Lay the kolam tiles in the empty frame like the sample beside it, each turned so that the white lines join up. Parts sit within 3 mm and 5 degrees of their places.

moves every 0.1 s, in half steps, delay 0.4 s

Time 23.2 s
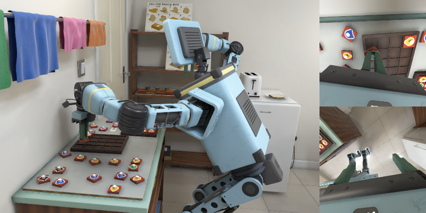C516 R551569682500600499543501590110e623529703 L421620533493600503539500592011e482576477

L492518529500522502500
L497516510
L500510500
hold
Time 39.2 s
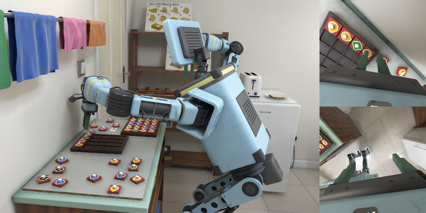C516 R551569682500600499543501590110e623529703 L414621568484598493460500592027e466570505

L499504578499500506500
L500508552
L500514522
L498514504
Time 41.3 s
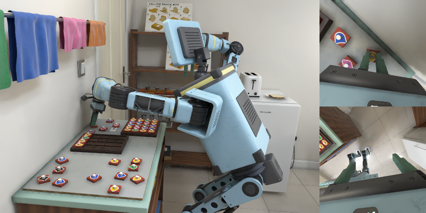C516 R551569682500600499543501590110e623529703 L413631603476597490459500591013e461574540

hold
L500486500
L501468494500506500500
L511448465500518500500e502468452
L522442430500530500500e504462409
L529462399500538500500
L534490383500540498500
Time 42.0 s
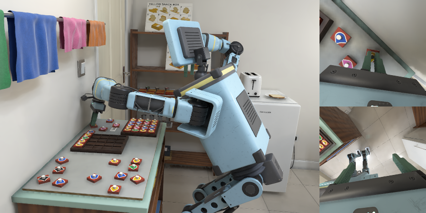C516 R551569682500600499543501590110e623529703 L413630603476597490459500591011e462573540

L534502383500538498500
L533504391498536498500
L529508411498530500500
L520514434500522500500
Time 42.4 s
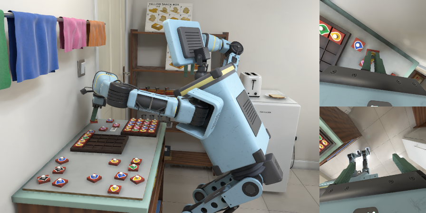C516 R551569682500600499543501590110e623529703 L418619590474596495479499598011e463568522

L511518465500512498500e519508462
L503520488e507500487
L500512498e500500500
L500504500
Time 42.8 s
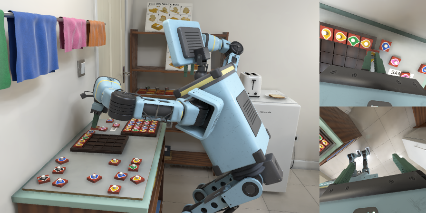C516 R551569682500600499543501590110e623529703 L425620566474596502505500600011e471572495

hold
L500500500
L500502500500502500500
L502506500
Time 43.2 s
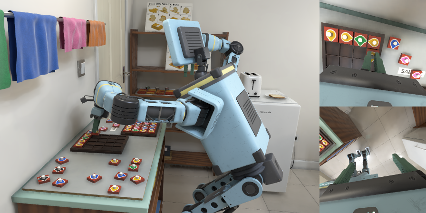C516 R551569682500600499543501590110e623529703 L427624562475597503511500599011e473573490

L504508500
L502512500
L500516500
L500514500
L500510500
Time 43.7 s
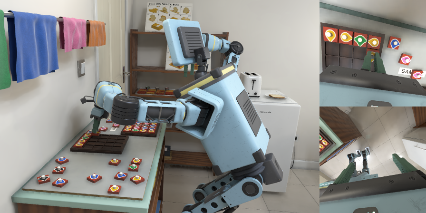C516 R551569682500600499543501590110e623529703 L427624562475597503511500599011e473573490

hold
hold
L500500500
hold
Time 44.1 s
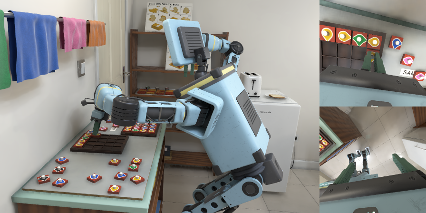C516 R551569682500600499543501590110e623529703 L427627562475597503511500599011e473574490

hold
hold
L500500500500500500510
L500500500500500500508
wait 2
L500494500500500500507
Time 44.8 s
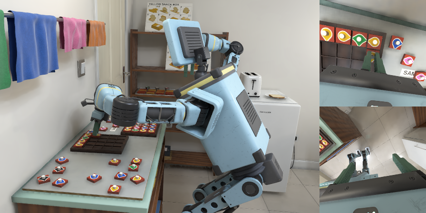C516 R551569682500600499543501590110e623529703 L427627562475597503511500599011e473574490

L500480502500498498500
L502470520499490494500
L507472560499474486500
L512480593498462478500
L513492607500458476500e463482612
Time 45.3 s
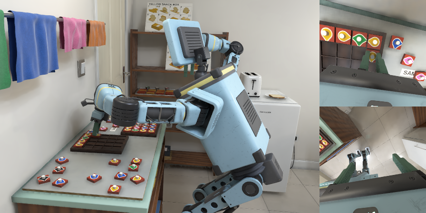C516 R551569682500600499543501590110e623529703 L427627562475597503511500599020e473574490

L511498601504460478500e473488605
L509504584504466482500e483496584
L507510558505476488500
L504516528503488494500
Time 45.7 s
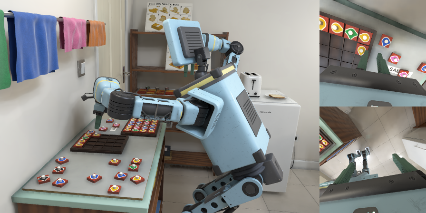C516 R551569682500600499543501590110e623529703 L428621573485599499494500600026e467571503

L501516508
L498510500
hold
hold
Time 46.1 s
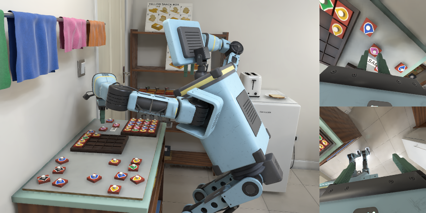C516 R551569682500600499543501590110e623529703 L430622592499600499468500595026e463569522

L500512498
L500524498500500500496
L500528500
L500526500500500500493
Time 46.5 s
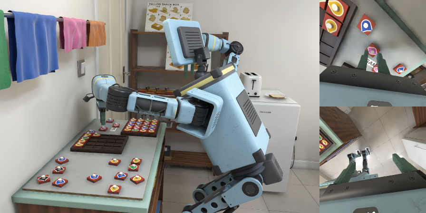C516 R551569682500600499543501590110e623529703 L430624593500600500467500594026e462571522

L500520500
L500512500
hold
hold
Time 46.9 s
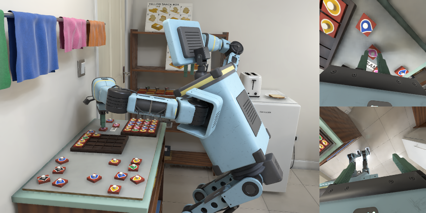C516 R551569682500600499543501590110e623529703 L430628593500600500467500594026e462573522

L500504500500500500481
hold
hold
hold
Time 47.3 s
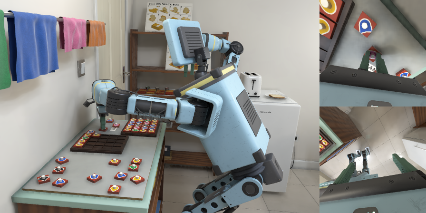C516 R551569682500600499543501590110e623529703 L430631593500600500467500594019e462574522

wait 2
L500488500500502500500
L500472498500510500500
L499456488500528500500
L500452476500544500500e506480479
L499462460500552500500e507480469
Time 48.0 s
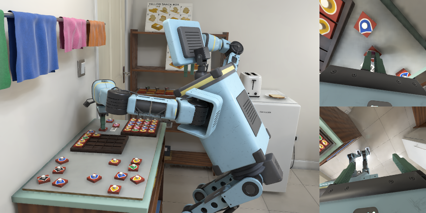C516 R551569682500600499543501590110e623529703 L430631593500600500467500594011e462574522

L496478448500554498500
L495490442500552498500
L495498440500552500500
L495500440500554500500
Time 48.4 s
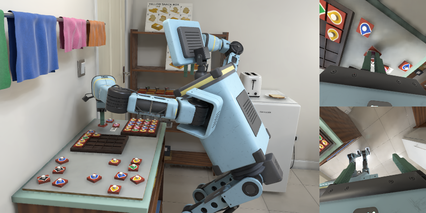C516 R551569682500600499543501590110e623529703 L430623590500600500486500599011e463571520

L497500440498554500500
L497500440498554500500
L495500442500554500500e518502454
L495500440500554500500
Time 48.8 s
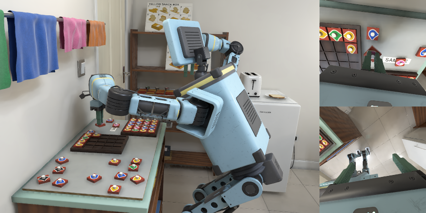C516 R551569682500600499543501590110e623529703 L429620578500600501526499596011e465571509

L497502442500552500500
L495510444500550500500
L496514452500546500500
L498516472500530500500
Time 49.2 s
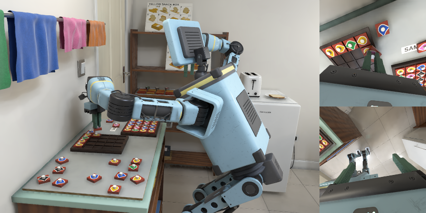C516 R551569682500600499543501590110e623529703 L428620565500600500563500577011e469573499

L499518490
L500512500498502500500
hold
hold
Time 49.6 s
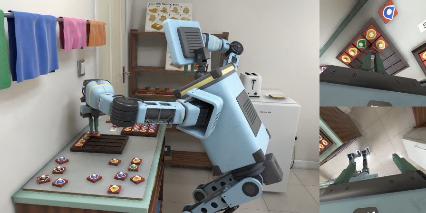C516 R551569682500600499543501590110e623529703 L428622552500600500588500548011e473575490

hold
L500504500
L500510502
L500514502
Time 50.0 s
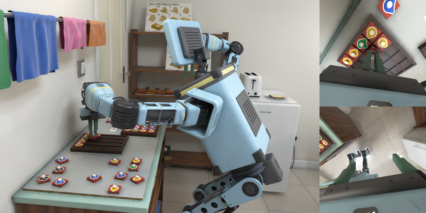C516 R551569682500600499543501590110e623529703 L428624551500600500590500544011e473576489

L500514500
L500514500
L500510500
L500504500
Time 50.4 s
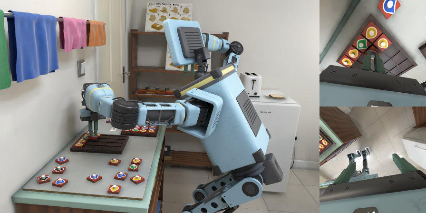C516 R551569682500600499543501590110e623529703 L428626551500600500590500544011e473577489

hold
hold
L500502500500500500510
L500502500500500500508
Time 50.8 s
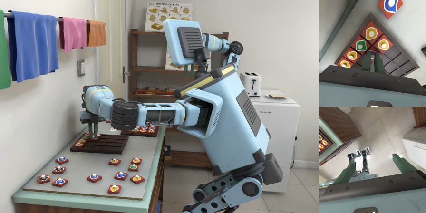C516 R551569682500600499543501590110e623529703 L428628551500600500590500544011e473578489

hold
hold
L500494500500500500507
L500480498e502488500
L498468478500498500500e509482489
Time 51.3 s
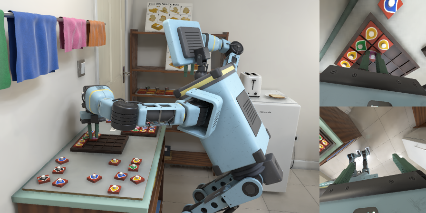C516 R551569682500600499543501590110e623529703 L428628551500600500590500544019e473578489

L495466444500494500500
L492474410500490500500
L489488391500488500500
L488500383500488500500
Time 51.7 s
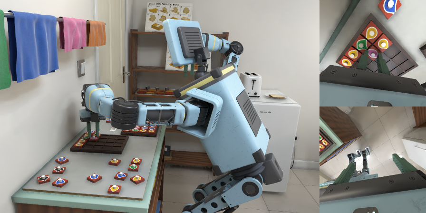C516 R551569682500600499543501590110e623529703 L428625551500600500590500544026e473577489

L490502380500488500500
L490500382500488500500
L490500380500488500500
L490500380500488500500
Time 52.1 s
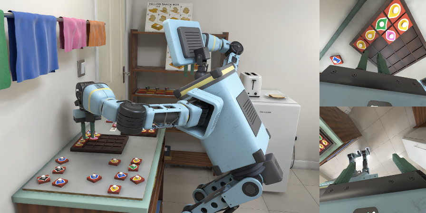C516 R551569682500600499543501590110e623529703 L426621530500600500586500551026e480577479

L490500382500490500500
L490500382500490500500
L488500383498488500500
L488502389498488500500
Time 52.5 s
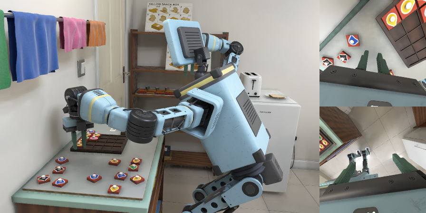C516 R551569682500600499543501590110e623529703 L424621504500600501581500558026e490580469

L491502398500490500500
L493504414500492500500
L492508432498492500500
L494512458
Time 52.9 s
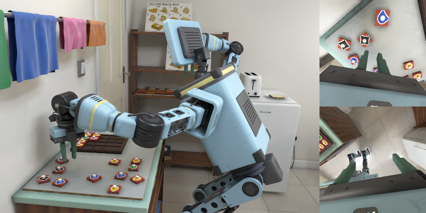C516 R551569682500600499543501590110e623529703 L422621477500600500576500565026e496582464

L496516482
L500514496
hold
hold
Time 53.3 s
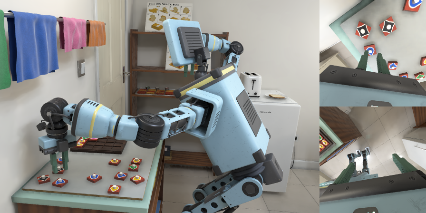C516 R551569682500600499543501590110e623529703 L421622460500600500572499570026e496582464

hold
L498512502
L498526502500500500496
L500530500
L500526498500500500497
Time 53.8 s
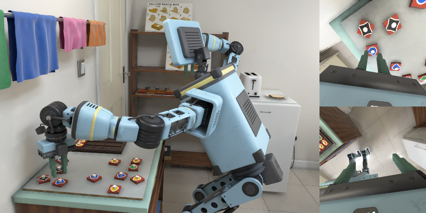C516 R551569682500600499543501590110e623529703 L421624458500600500572500570026e496583464

L500518500
L500512500
hold
hold
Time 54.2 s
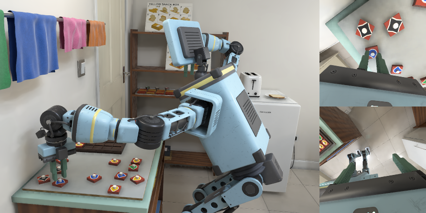C516 R551569682500600499543501590110e623529703 L420629459500600500572500570022e497584464

L500506500500500500481
hold
hold
hold
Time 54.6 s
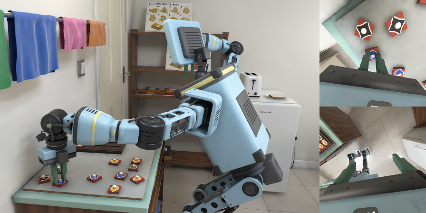C516 R551569682500600499543501590110e623529703 L420631458500600500572500570019e497584463

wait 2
L500490500
L501472506502498500500
L503450534502494500500
L506442566500492500500
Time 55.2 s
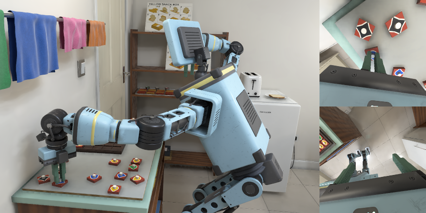C516 R551569682500600499543501590110e623529703 L420631458500600500572501570011e497584463

L508462596498492498500
L512486615500490498500
L513498623500488500500
L513500625500488500500
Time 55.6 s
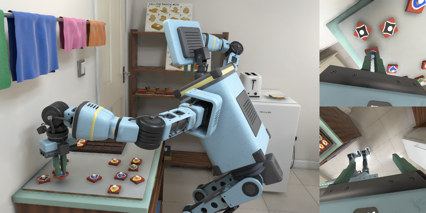C516 R551569682500600499543501590110e623529703 L421623464500600501569500572011e497583464

L511500628502490498500
Re498500500 L511500626502490498500e466488529
L511500624500490500500
L512498621500490500500
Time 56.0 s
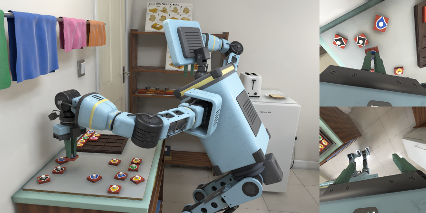C516 R551569682500600499543501590110e623529703 L423620489499600499563501577011e495583465

L512502615502490500500
L509504604502490500500
L507506584500492500500
L505512562500494500500
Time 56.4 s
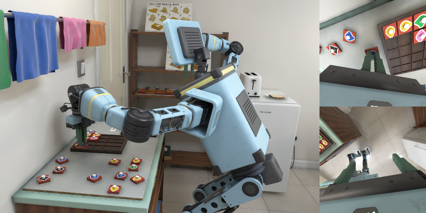C516 R551569682500600499543501590110e623529703 L425620517500600499557501582011e487581471

L503518534
L501518510
L500512500e502496496
hold
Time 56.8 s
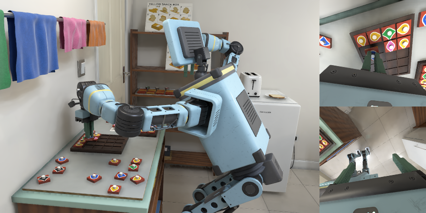C516 R551569682500600499543501590110e623529703 L427621538500600499552500586011e478580481

hold
hold
L500506500
L500510500
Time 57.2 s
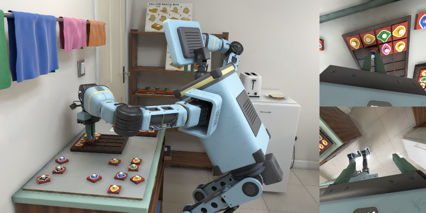C516 R551569682500600499543501590110e623529703 L427624541500600500551500586011e477580483

L500514500
L500514498
L500512498
L500510500
hold
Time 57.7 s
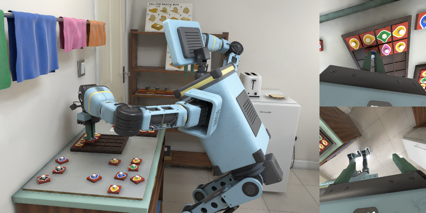C516 R551569682500600499543501590110e623529703 L427625541500600500551500586011e477581483

hold
L500502500500500500510
L500502500500500500508
hold
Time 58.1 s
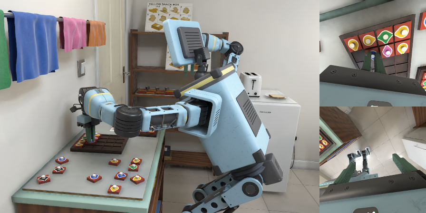C516 R551569682500600499543501590110e623529703 L427628541500600500551500586011e477581483

hold
L500500500500498500507
L500486498
L495470490502500502500
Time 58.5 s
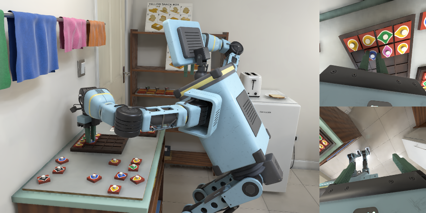C516 R551569682500600499543501590110e623529703 L427628541500600500551500586019e477581483

L478464458504500506500
L461470421505500508500
L449484398507500509500
L444496390507500511500
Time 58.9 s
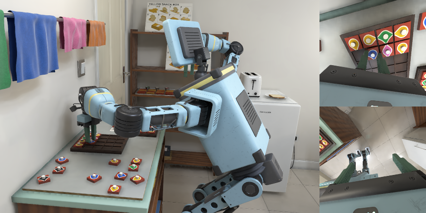C516 R551569682500600499543501590110e623529703 L427626540500600500551500586026e477581483

L447502392505500512500
L451502402505500512500e522500476
L461504417505500510500e517498483
L469506438505500508500e509500489
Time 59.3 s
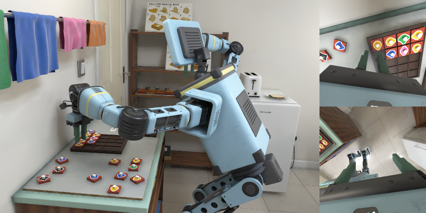C516 R551569682500600499543501590110e623529703 L418621522494600505551499586026e482581477

L481512465
L493516489
L500512500
hold
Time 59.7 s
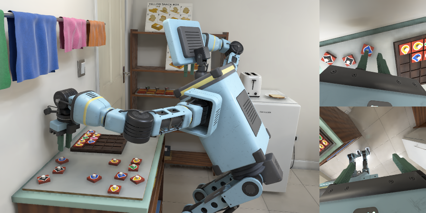C516 R551569682500600499543501590110e623529703 L409622502486599509551500586026e487582471

L500500500
hold
L500502500
L500514504
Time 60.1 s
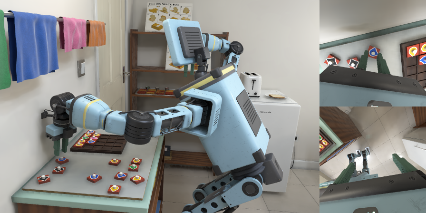C516 R551569682500600499543501590110e623529703 L407624499485598509551500586026e488582471

L501524506500500500496
L500526504
L500526502500500500496
L500520500
L500510500
L500504500
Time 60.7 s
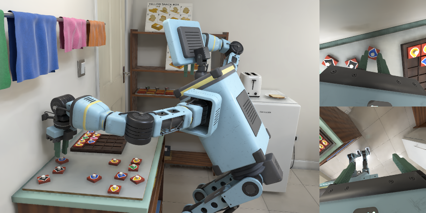C516 R551569682500600499543501590110e623529703 L407627500485598509551500586022e488583471

hold
L500504500500500500482
hold
hold
